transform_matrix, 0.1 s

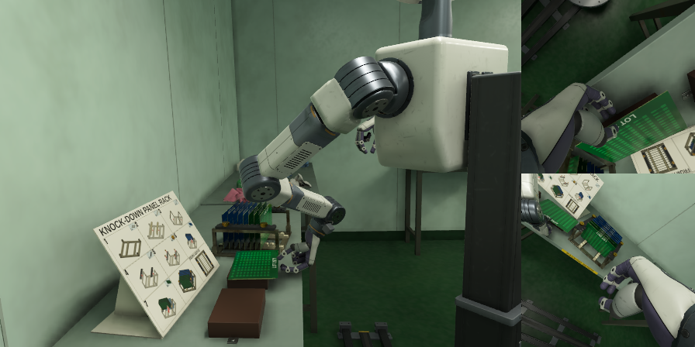R 480 -300 1174, 0 0 -100, 64 76 0, 11, tips 15 34 124, 23 60 125, 6 60 125, -10 40 66, -22 39 59. L 445 156 864, 59 75 -31, 19 24 95, 18, tips 15 -30 124, 24 -63 125, 6 -63 125, -10 -40 66, -21 -39 59. Base. Camera -451 847 1336, 81 -56 -16, -58 -82 -5
right matrix: -0.765 0.644 -0.001 0.480 0.644 0.765 0.001 -0.300 0.001 0.001 -1.000 1.174; gripper: 0.011; thumb: 0.015 0.034 0.124; index: 0.023 0.060 0.125; middle: 0.006 0.060 0.125; ring: -0.010 0.040 0.066; little: -0.022 0.039 0.059
left matrix: -0.788 0.187 0.587 0.445 0.616 0.244 0.749 0.156 -0.004 0.952 -0.307 0.864; gripper: 0.018; thumb: 0.015 -0.030 0.124; index: 0.024 -0.063 0.125; middle: 0.006 -0.063 0.125; ring: -0.010 -0.040 0.066; little: -0.021 -0.039 0.059
base: 0.000 0.000 0.000

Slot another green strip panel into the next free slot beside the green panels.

right matrix: -0.765 0.644 -0.001 0.480 0.644 0.765 0.001 -0.300 0.001 0.000 -1.000 1.174; gripper: 0.012; middle: 0.006 0.061 0.125; ring: -0.010 0.040 0.065; little: -0.021 0.039 0.060
left matrix: -0.782 0.197 0.591 0.452 0.623 0.242 0.744 0.165 0.003 0.950 -0.312 0.863; ring: -0.010 -0.040 0.065
